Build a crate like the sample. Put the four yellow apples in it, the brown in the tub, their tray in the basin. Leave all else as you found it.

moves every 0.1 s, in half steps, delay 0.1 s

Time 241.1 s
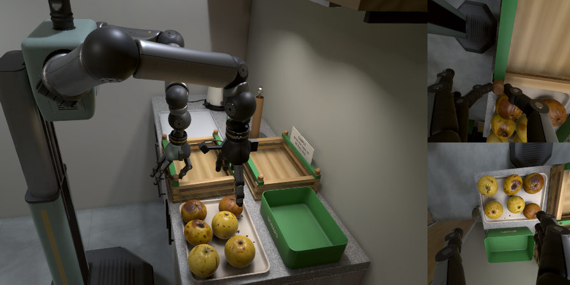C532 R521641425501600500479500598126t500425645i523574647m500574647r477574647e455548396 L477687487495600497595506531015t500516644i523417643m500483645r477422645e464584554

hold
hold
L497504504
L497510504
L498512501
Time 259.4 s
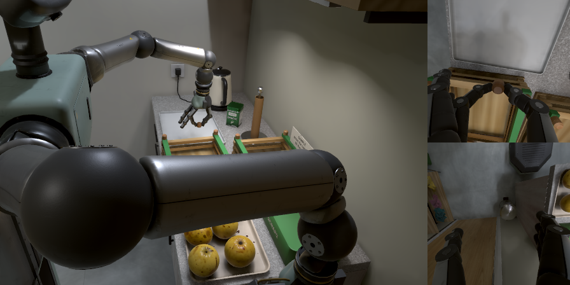C532 R544641326501600500479500598126t500425645i523574647m500574647r477574647e477548297 L494681581494600498595506530015t500516644i523413641m500484646r477413641e437585550

L544488406i500503501r500504502e524486490
L547498402i500503501r500504502
L543498404500500500500e537492481
L541498405i500504502r500504502e542486476
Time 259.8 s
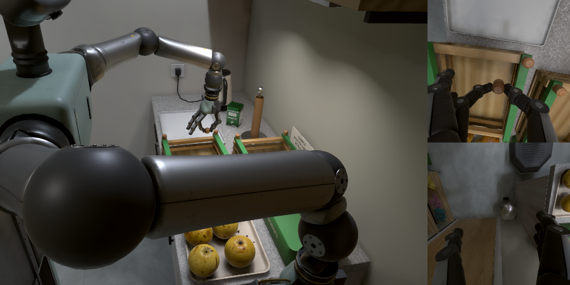C532 R544641326501600500479500598126t500425645i523574647m500574647r477574647e477548297 L505678561493600499595507530015t500516644i523418643m500484646r477418643e440582549

L543498404e548492471
L544498406e552502466
L543498404e553502464
L542500407e552500462
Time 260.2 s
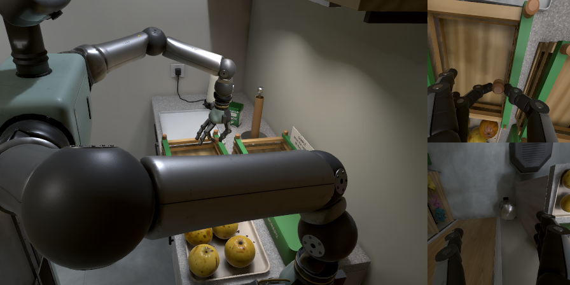C532 R544641326501600500479500598126t500425645i523574647m500574647r477574647e477548297 L515678540493600499595507530015t500516644i523421645m500484646r477420645e449580543

L544498406e559492452
L544498406e560492447
L544500406e558502446
L539502410e553508446
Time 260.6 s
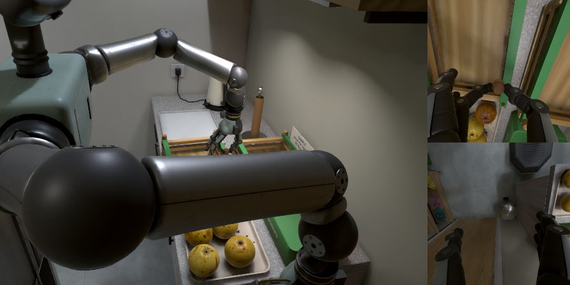C532 R544641326501600500479500598126t500425645i523574647m500574647r477574647e477548297 L525678520493600499595507530015t500516644i523421645m500484646r477420645e460579534

L538504420e549510446
L532510434e543512449
L522514451
L511510469
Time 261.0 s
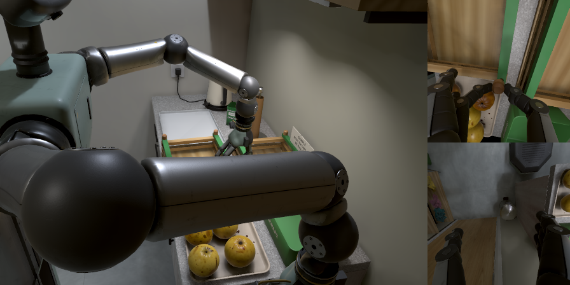C532 R544641326501600500479500598126t500425645i523574647m500574647r477574647e477548297 L533680503493600499595507530015t500516644i523421645m500484646r477420645e470581523

L503506485
L500502496
hold
hold
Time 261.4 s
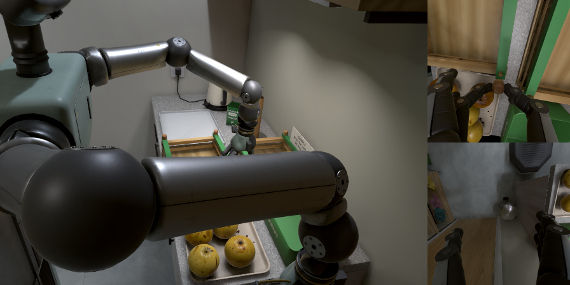C532 R544641326501600500479500598126t500425645i523574647m500574647r477574647e477548297 L535682500494600499595507530015t500516644i523421645m500484646r477420645e473582520

hold
hold
L496500502
L496500505
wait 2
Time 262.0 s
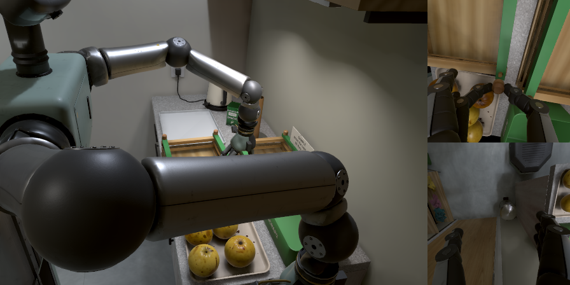C532 R544641326501600500479500598126t500425645i523574647m500574647r477574647e477548297 L535682500494600498595507530015t500516644i523421645m500484646r477420645e473582520

hold
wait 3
L495504507
L494508514497500499500
L494510514
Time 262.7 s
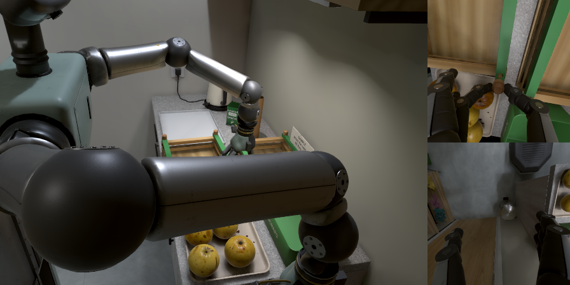C532 R544641326501600500479500598126t500425645i523574647m500574647r477574647e477548297 L534683501494600498595507530015t500516644i523421645m500484646r477420645e473582520

L496508509
L496508505
L496508502
L496510502
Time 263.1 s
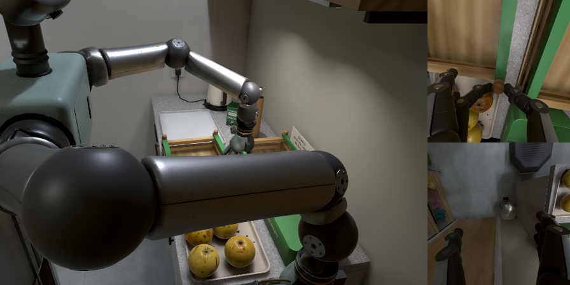C532 R544641326501600500479500598126t500425645i523574647m500574647r477574647e477548297 L534684503494600497595507530015t500516644i523421645m500484646r477420645e472584521

L497508499
L497506499
L496506502
hold
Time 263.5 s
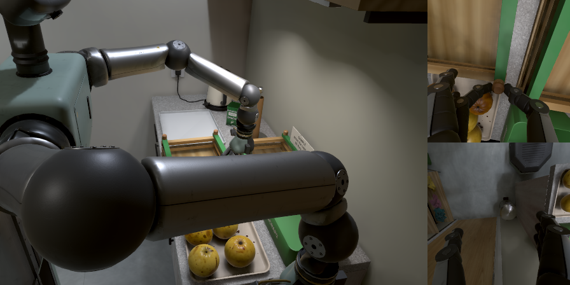C532 R544641326501600500479500598126t500425645i523574647m500574647r477574647e477548297 L534687503494600497595507530015t500516644i523421645m500484646r477420645e472585521

hold
hold
L497504499
L497510499
L496510502
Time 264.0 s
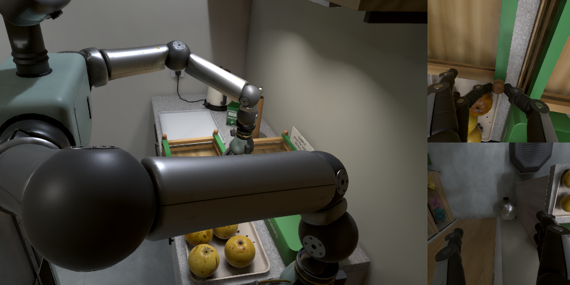C532 R544641326501600500479500598126t500425645i523574647m500574647r477574647e477548297 L534687503494600497595507530015t500516644i523421645m500484646r477420645e472585521

L496512502
hold
hold
hold
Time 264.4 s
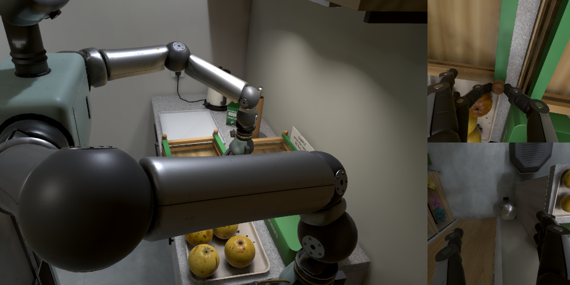C532 R544641326501600500479500598126t500425645i523574647m500574647r477574647e477548297 L534688503494600497595506530015t500516644i523421645m500483646r477420645e473586521

L496506500
L496502500
L496498500
L496492500
hold
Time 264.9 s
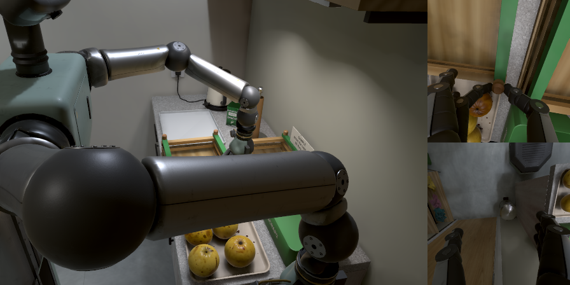C532 R544641326501600500479500598126t500425645i523574647m500574647r477574647e477548297 L534688503494600497595507530015t500516644i523421645m500483646r477420645e472586521

hold
hold
L498492501t500488495m500520492
Lt500499500m500501500
Lt500501500m500499500
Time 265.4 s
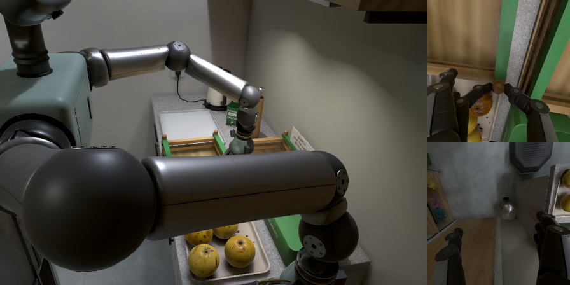C532 R544641326501600500479500598126t500425645i523574647m500574647r477574647e477548297 L534688503494600497595507530015t500516644i523421645m500484646r477420645e472586521

hold
L496496500t500501499m500500499
L496494500
L496476502t500505499i500498499m500496499r500499499
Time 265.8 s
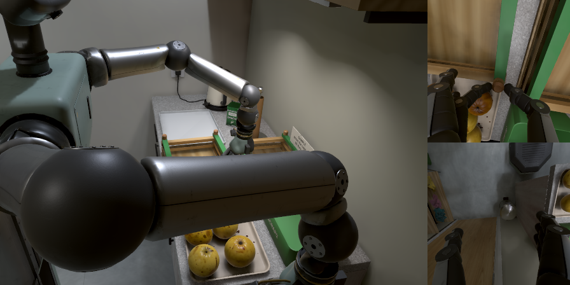C532 R544641326501600500479500598126t500425645i523574647m500574647r477574647e477548297 L534687503494600497595506530020t500518645i523421645m500481646r477420645e472585521

L496454502t500509500i500488493m500493500r500488493
L496444502t500508501i500484490m500494501r500484490
L495446503t500505501i500483489m500497501r500482488e500466496
L494466501i500488491r500488491e503474492
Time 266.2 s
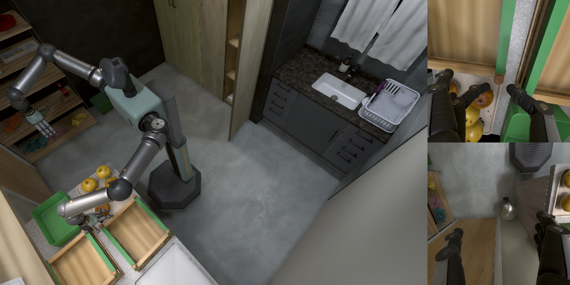C558 R238802462500600499571500430126t500425645i523574647m500574647r477574647e279709523 L343840320503600505437506423031t500524644i523413640m500476646r477412640e407742338

Li500491494r500491494
Li500494495r500495496
Li500496497r500496497
Li500498498
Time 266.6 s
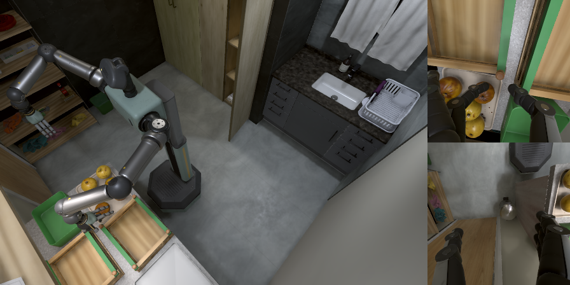C558 R239802462500600499571500430126t500425645i523574647m500574647r477574647e279709523 L344836320503600505437506423033t500526645i523400632m500475647r477400631e407738338

hold
Lt500503501i500501501m500498501r500501501
Lt500515504i500507506m500486503r500508506
Lt500528505i500518513m500468504r500518513
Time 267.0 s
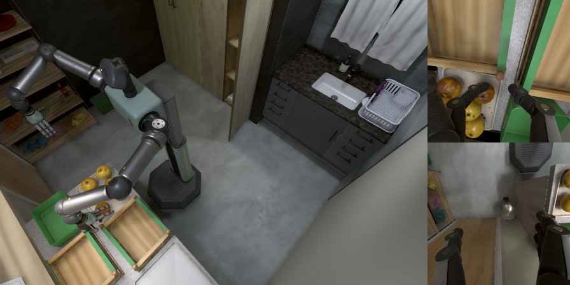C558 R238802462500600499571500430126t500425645i523574647m500574647r477574647e279709523 L344836320504600506437507423035t500527645i523398630m500474647r477398629e407739338

Lt500540502i500524515m500462501r500522515
Lt500537498i500522512m500463497r500522512
hold
Lt500517495
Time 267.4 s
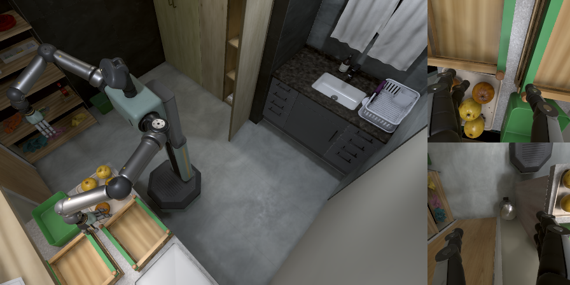C558 R238802462500600499571500430126t500425645i523574647m500574647r477574647e279709523 L344836320504600506437507423104t500560650i523419644m500438650r477417643e407739338

Lr500503501
hold
L499502512t500499499i500505501m500503500r500504501
L491512531498500502500t500494499i500508500m500506499r500508500
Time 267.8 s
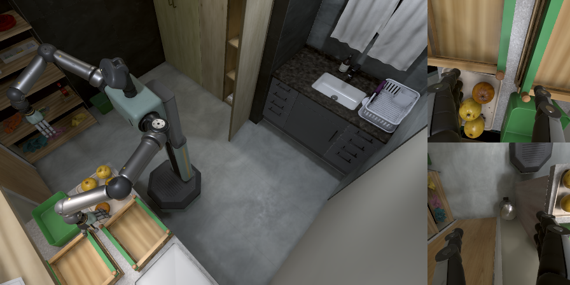C558 R238802462500600499571500430126t500425645i523574647m500574647r477574647e279709523 L344836320504600506437507423126t500575645i523425646m500427647r477426646e407739338

L482522556t500490499i500511500m500509499r500511500
L473530578496500502500t500493501i500501500m500499500r500501500
L468534587496500504500t500489502i500505501m500504501r500504501
L471534585496500504500t500502500i500502500m500502500r500502500
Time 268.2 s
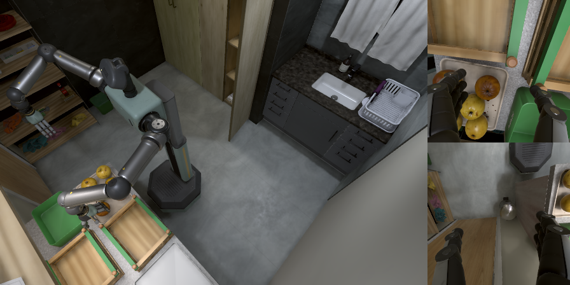C558 R239802462500600499571500430126t500425645i523574647m500574647r477574647e279709523 L338842333503600503437504423117t500567645i523433647m500432647r477433647e405741339

L474528574t500499499m500503500
L479528560498500502500t500500498i500502499m500502499r500503499
L487520541t500497500i500501500m500501500r500501500
L495512524t500485502i500508501m500508501r500507501
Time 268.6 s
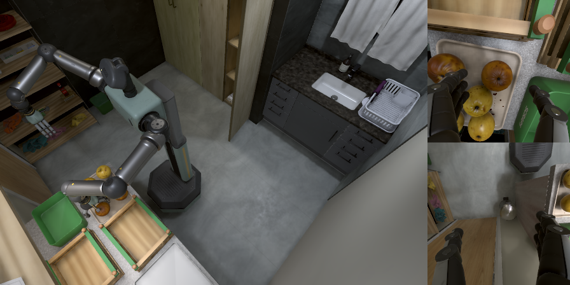C558 R238802462500600499571500430126t500425645i523574647m500574647r477574647e279709523 L332849348501600501437501422111t500564645i523438647m500436647r477438647e399746341

L499504510t500500499i500501500m500501500r500500499
Lt500496500i500503500m500502500r500503500
L504500500t500506498i500497499m500498499r500497499
Lt500504499r500498500
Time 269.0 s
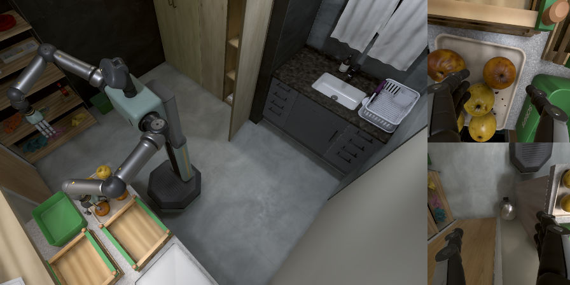C558 R238802462500600499571500430126t500425645i523574647m500574647r477574647e279709523 L332850350501600501437501422103t500560646i523441647m500439647r477440647e398747342

hold
hold
Li500499500
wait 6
L502516500t500496500i500504500m500503500r500503500
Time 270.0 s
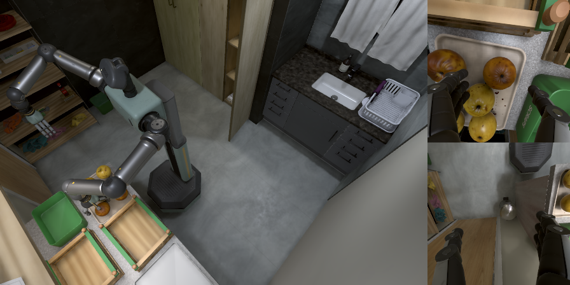C558 R238802462500600499571500430126t500425645i523574647m500574647r477574647e279709523 L332850350501600501437501422108t500563645i523438646m500438647r477438647e398748342

L502536500500498500500t500495500i500505500m500505500r500505500
L504552498t500495500i500505500
L502558498i500506500m500505500r500505500e485530510
L504554500502500500500t500498500i500506500m500505500r500505500
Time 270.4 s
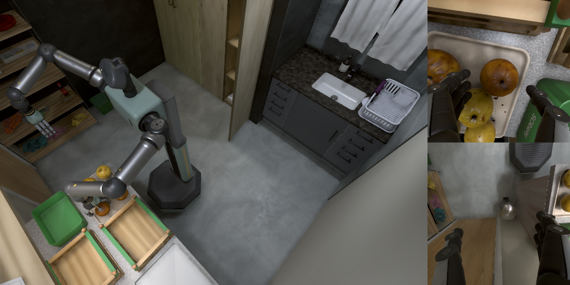C558 R238802462500600499571500430126t500425645i523574647m500574647r477574647e279709523 L332859350501600501438502422099t500559645i523443646m500442647r477442647e397752343

L504538500t500498500i500506500m500505500r500505500
L504524500t500497500i500506500m500505500r500505500
L504512500t500497500i500506500m500505500r500505500
Lt500496500i500506500m500505500r500505500
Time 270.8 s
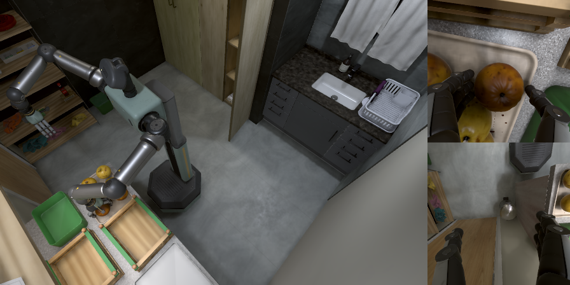C558 R238802462500600499571500430126t500425645i523574647m500574647r477574647e279709523 L332866349501600502438502422092t500557645i523450646m500448647r477448647e395756344

Lt500496500i500506500m500505500r500505500
L502498500t500495500i500505500m500505500r500505500
Lt500500501i500505500m500499500r500505500
Lt500501500i500505500r500505500
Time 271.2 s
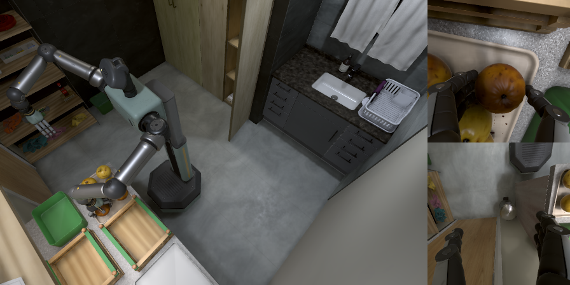C558 R238802462500600499571500430126t500425645i523574647m500574647r477574647e279709523 L332867350501600502438502422086t500554645i523456646m500451646r477454646e395757344

Li500501500r500505500
Lr500505500
Lt500493500i500501500m500502500r500501500
Lt500488500i500504500m500504500r500502500
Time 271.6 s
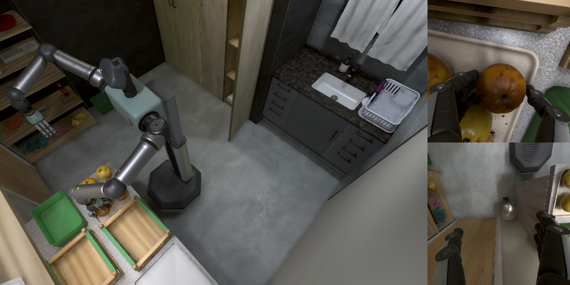C558 R238802462500600499571500430126t500425645i523574647m500574647r477574647e279709523 L332867350501600502438502422089t500556645i523457646m500450647r477457647e395757344

Lt500484500i500506500m500506500r500504500
Li500507500m500506500r500506500
Lt500486500i500509500m500507500r500508500
Lm500508500
hold
Lm500507500
L502496500
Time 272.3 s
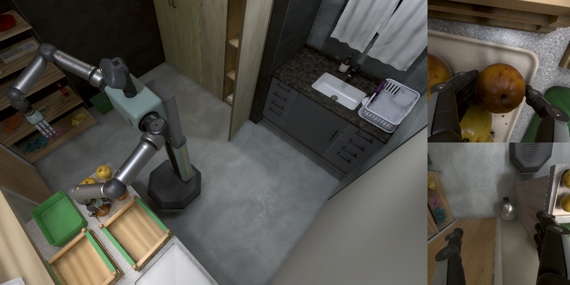C558 R238802462500600499571500430126t500425645i523574647m500574647r477574647e279709523 L332867350501600502438502422083t500553645i523457647m500452646r477457647e395757344

L502476498
L502450498
L502420498
L500398498
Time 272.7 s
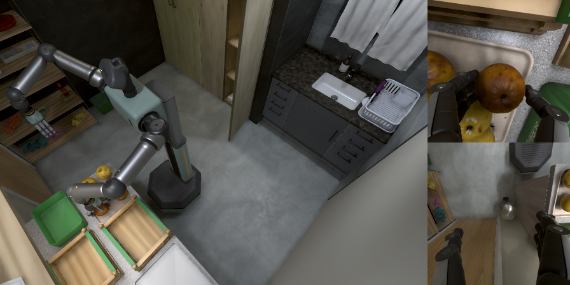C558 R238802462500600499571500430126t500425645i523574647m500574647r477574647e279709523 L332860349501600502438502422083t500553645i523458647m500452646r477457647e396754343

L494396495498492504500
L489410493497480506500
L475432487497472510500
L458450479497468512500
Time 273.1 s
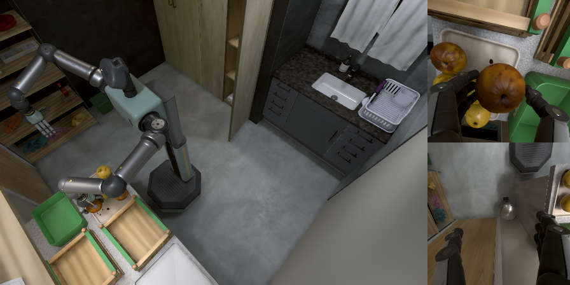C558 R239802462500600499571500430126t500425645i523574647m500574647r477574647e279709523 L329840348498600500446499416083t500553645i523457647m500452646r477457647e399744341

L448470476496466514500
L442486476496464514500e468500517
L441494473496464514500
L441496473495466513500
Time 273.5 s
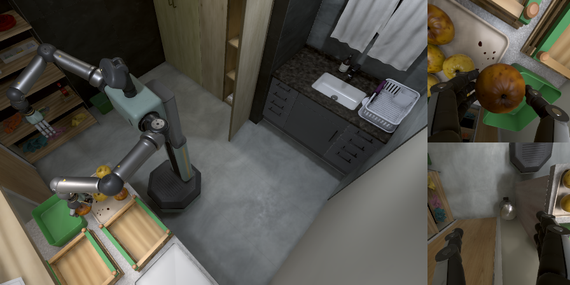C558 R238802462500600499571500430126t500425645i523574647m500574647r477574647e279709523 L317835343489599496470493405083t500553645i523457647m500452646r477457647e396742343

L439498473495466513500
L438496475496466514500
L441496473496464516500
L443498474494464515500
